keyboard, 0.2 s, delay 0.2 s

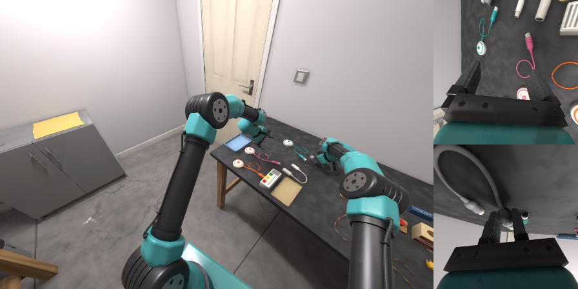R 636 671 637, -5 84 54, -89 21 -40, 24. L 302 555 678, 73 68 8, -56 66 -50, 88. Camera 710, 0 65 76, 100 0 0

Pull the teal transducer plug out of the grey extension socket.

R> f5 e2 x24 L> a54 r10 s3 i1 q1 j2 z6
